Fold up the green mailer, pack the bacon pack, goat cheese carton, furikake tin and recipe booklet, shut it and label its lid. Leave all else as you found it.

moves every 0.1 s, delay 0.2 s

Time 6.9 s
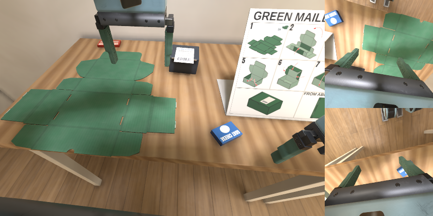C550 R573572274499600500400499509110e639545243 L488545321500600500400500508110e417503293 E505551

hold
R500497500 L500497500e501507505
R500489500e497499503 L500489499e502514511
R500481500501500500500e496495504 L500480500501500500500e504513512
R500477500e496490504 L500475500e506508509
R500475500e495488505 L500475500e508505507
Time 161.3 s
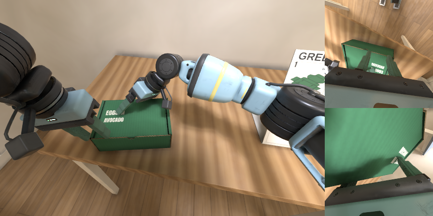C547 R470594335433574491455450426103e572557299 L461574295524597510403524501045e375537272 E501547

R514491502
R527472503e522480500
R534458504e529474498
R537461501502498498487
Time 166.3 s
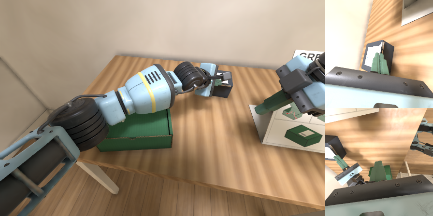C547 R562568309465592517500518402000e639540254 L559587367572547551486582445000e455564296 E501547

L498486497502500499500
L495472495506500498500
L487461492512500497500
L481459488516500496500
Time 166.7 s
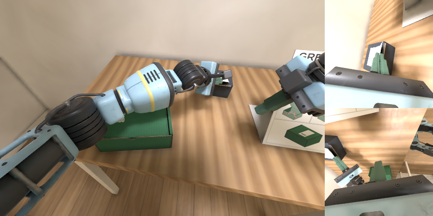C547 R562568309465592517500518402000e639540254 L558583366573545552487584447000e454564297 E501547

L471464487514501496500
L464472487509501497500
L458480487504501499500e453498499
Re500496500 L455486487e452494497
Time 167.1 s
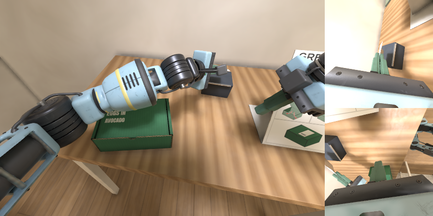C547 R562568309465592517500518402000e639540254 L548567361575530559491593465000e440565298 E501547

L454489488500501500500e452493494
L454489488500502500500
L454489488
L455488488
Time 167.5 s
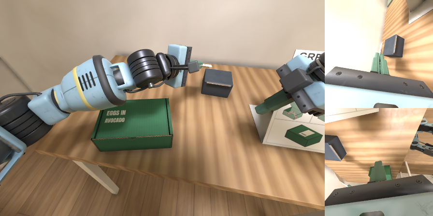C547 R562567309465592517500518402000e639539253 L531561356575528560491594467000e420563297 E501547

L455488488500501500500
L457489489500502500500
L473494493
hold
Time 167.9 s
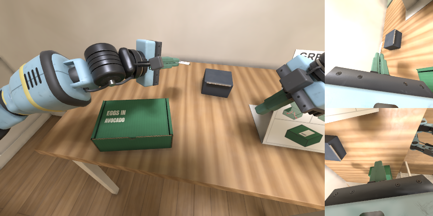C547 R562567309465592517500518402000e639539253 L509555349577527558491594468000e400559290 E501547

hold
hold
hold
B498496504
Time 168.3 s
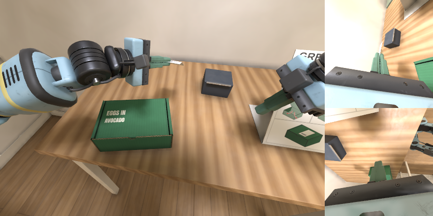C547 R562567309465592517500518402000e639539253 L505554348577528557490594468000e394558287 E501547

B494491512
B490484520
B487478527
B484473534
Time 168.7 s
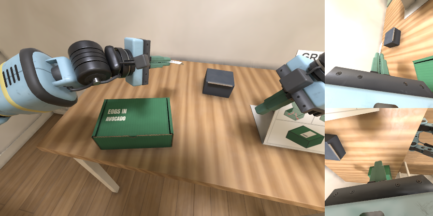C547 R562567309466592517500517402000e639539252 L505554348577528557490594468000e394558288 E501547

B482469539
B480466542
B479465544
B479465544
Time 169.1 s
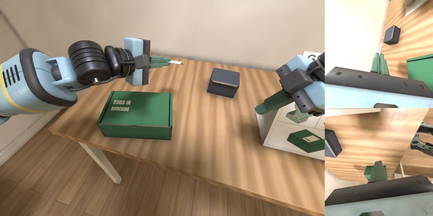C547 R562567309466592517500518402000e638539252 L505554348577528557490594468000e394558290 E501547

B480466542
B482468539
B484472535
B487478529
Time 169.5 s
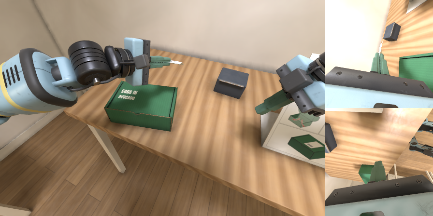C547 R562567309465592517500518402000e638539253 L505554348577528557490594468000e394558290 E501547

B490484522
B494490513
B497496505
hold
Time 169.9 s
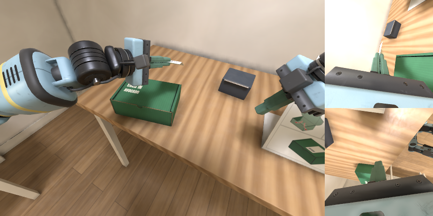C547 R562567309465592517500518402000e638539253 L505554348577528557490594468000e394558288 E501547

hold
L499500500
hold
hold
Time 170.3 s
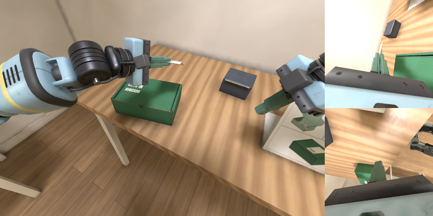C547 R562567309465592517500518402000e639539253 L505554348577528557490594468000e394558287 E501547

R483501515498502501500 L485514500
R466503531496504503500 L470529500
R458504538495505503500 L463536502499499500500
R460503538495506503500 L466532501
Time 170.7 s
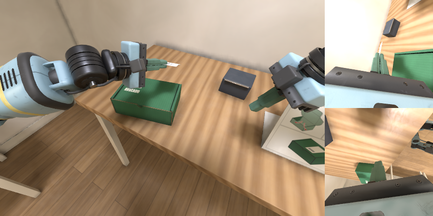C547 R557568314464592515497515401000e636539257 L500558348577528557490594468000e391559286 E501547

R461503536496506504500e466498538 L481519499
R461503536496505504500e464497535
R461503537496505503500 L500500500
R461503537496505503500 L500500501500500500500
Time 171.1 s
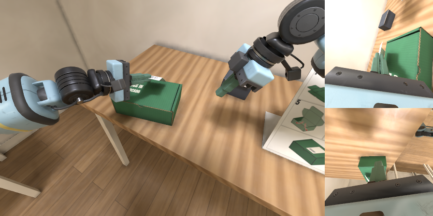C547 R540569330461591511489507401000e623539276 L489569348577528558490594467000e382563277 E501547

R460502537496505504500
R460503537496506504500
R461503537496506504500
R461503536496505503500e448496519
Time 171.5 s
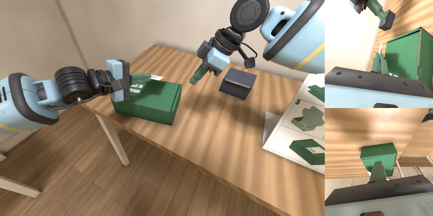C547 R522571345457590507481499402000e605539290 L489568348577528558490594467000e382563277 E501547

R463502535496505503500
R466501533497505503500
R476503523498503502500
R490501510 L500500499
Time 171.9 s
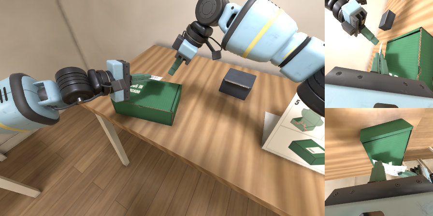C547 R506572361454588504474491404000e582539298 L489569348577528558490594467000e382563277 E501547

R500499503500501501500
hold
hold
R496502500501500499500 L499504500500499500500
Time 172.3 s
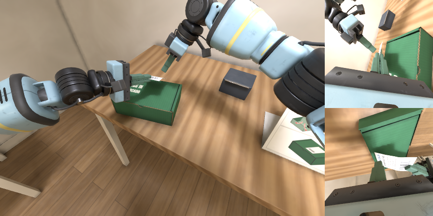C547 R501573365452588504472489405000e570539300 L489569348577528558490594467000e382563277 E501547

R492505499 L498509498500498500500
R489507498501500498500 L498513497
R489508498501500498500 L498515498500499500500
R489509498501500498500 L498515497
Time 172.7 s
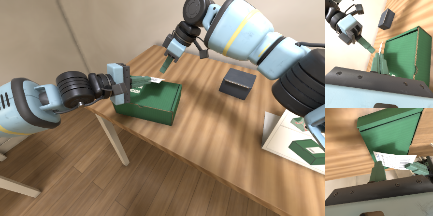C547 R499574365453588505472490404000e570539300 L489572347576528559491594467000e382565276 E501547

R490509498501500498500 L499513495
R492510498502500497500 L498513494
R497512498502500495500 L498513494
R499514498502500495500 L498513494
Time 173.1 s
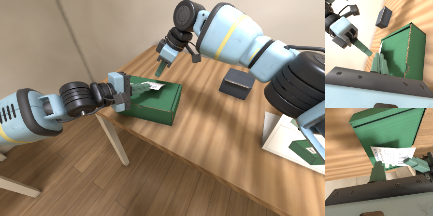C547 R494578364456590506472493404000e566540300 L488578346575528559491594467000e382569274 E501547

R500514498502499495500 L499514495e498507495
R500513498501499496500 L499511497e498505497
R500512499e500501500 L500505499e499502499
R500511500
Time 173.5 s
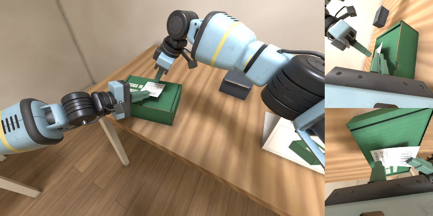C547 R494583363462592509472497404000e565541300 L488583344575528560491594467000e381572271 E501547

R500509501
R500508500
hold
hold
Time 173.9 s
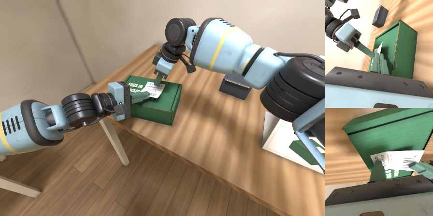C547 R494588363464593509472498404000e565542300 L488584343575528560491594467000e381573271 E501547

hold
hold
L499500499
hold
hold
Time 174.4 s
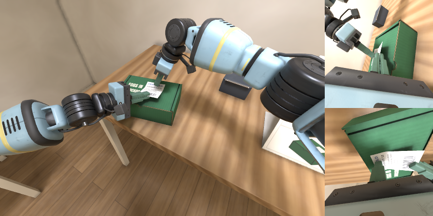C547 R494588363464593509472498404000e565543300 L488584343575528560491594467000e381573271 E501547

L499499500500500500510
L499499500500500500508
hold
L499500499
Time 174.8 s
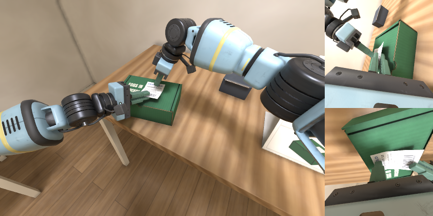C547 R494588362463593509472498404000e565543300 L488584343575528560491594467010e381573271 E501547

L500500499500500500503
hold
L498500499
L493498495
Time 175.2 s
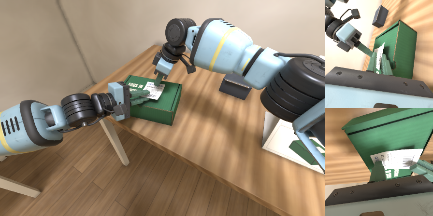C547 R494588363464593509472498404000e565543300 L487584343575528560491594467013e381573270 E501547

L487495491
L484494488
R499502498500501499500 L484494487500500500508
R497496491499501496500 L482493486
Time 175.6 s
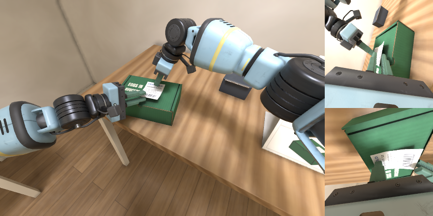C547 R494588363464593509472498404000e565543300 L484582340575528560491594467013e378571268 E501547

R495492483497500492500 L480490485500500500513
R493492479497499489500 L479488484
R494498478497499489500 L481490485
R497500487498500493500 L489495491
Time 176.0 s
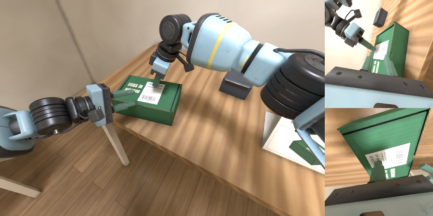C547 R492586358471596507472498404000e564540300 L475578334575528560491594467030e370567260 E501547

L497498498
hold
R500501500
R500501499499500500500 L498499498500500500510
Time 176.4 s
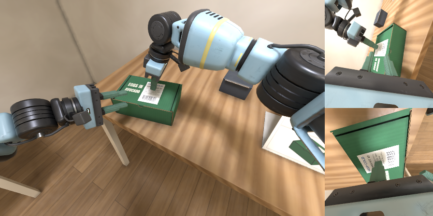C547 R491585353480598505472499404000e561538300 L471576330575528560491594467030e366563255 E501547

R499504499499500498500 L492495493
R499508499499500496500 L486490489500500500511
R499509499499500495500 L483488487
R500508499499500496500 L484489488
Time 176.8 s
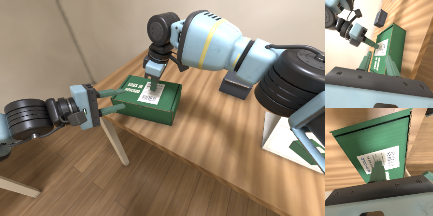C547 R491586353481598504472498404000e560538300 L470575329575528560491594467040e365561253 E501547

R500506500499500498500 L491494492
R500503498
R498497493
R496492485 L500500501
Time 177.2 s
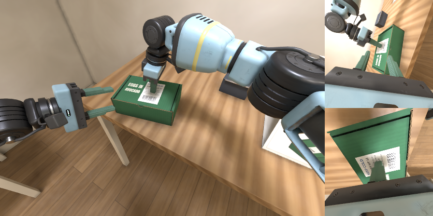C547 R491589353486599503472499404000e556539300 L464571324575528560491594467050e361556246 E501547

R494492478e512491500
R493497477e510493500
R496504486e506499500
R498508495e501506501
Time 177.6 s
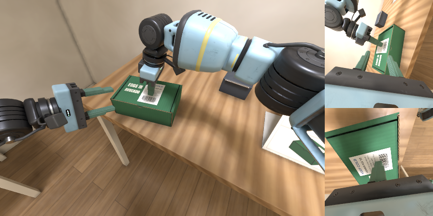C547 R489587347486599502472498404000e559537300 L464571324575528560491594467050e361555246 E501547

R500509499e500505501
R500508500e501504500
R500505500
hold
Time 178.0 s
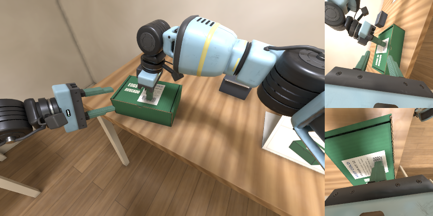C547 R488589343486599502472498404000e561538300 L464571324575528560491594467050e361556246 E501547

hold
hold
R507485499500500501516
R513466499501500503538
R518459499502500505500
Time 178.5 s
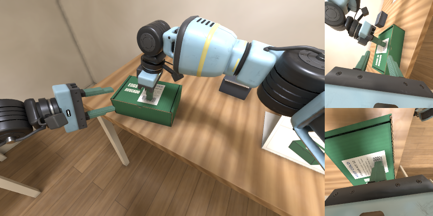C547 R488589343486599503472498404000e561538300 L464571325575528560491594467050e361556246 E501547

R521467497501500505540
R522471498501500505531
R520474499501500504500e525489495
R512484499e514491497 Le500497501
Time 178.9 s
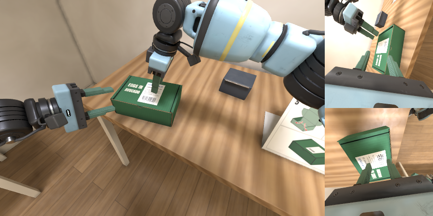C547 R496573342479598505472499404051e571532299 L464571324575528560491594467050e361556246 E501547

hold
hold
hold
hold
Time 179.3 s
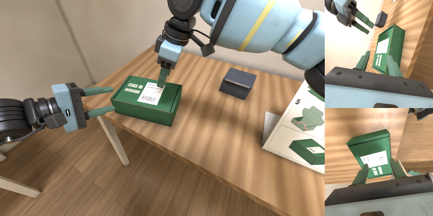C547 R501567342477597505472499404060e578529298 L464571324575528560491594467050e360554246 E501547

hold
hold
R500500500
hold
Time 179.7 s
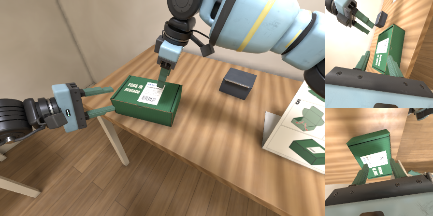C547 R501567342477597505472498404060e578529298 L464571324575528560491594467050e360554246 E501547

hold
hold
hold
hold
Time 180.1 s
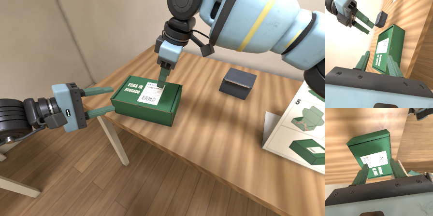C547 R501567342477597505472498404060e578529298 L464571324575528560491594467050e360554246 E501547

done
